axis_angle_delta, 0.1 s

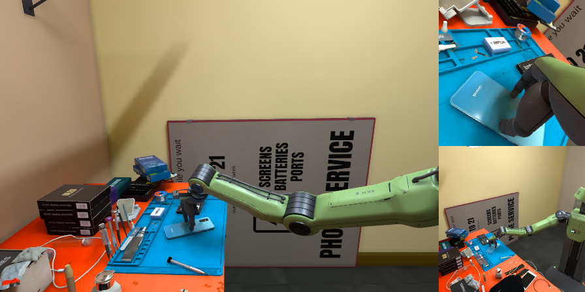R 581 -602 28, 2 0 -100, 30 -95 1, 25, tips 15 19 124, 15 75 126, 6 44 74, -10 40 66. Camera 561 182 491, -11 -96 -25, -99 12 -2

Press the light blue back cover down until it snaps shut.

position: 0.0 0.0 -1.1; gripper: 2.5; thumb: 0.0 -0.1 0.0; index: 0.0 0.0 0.0; middle: 0.0 0.0 0.0; ring: 0.0 0.0 0.0
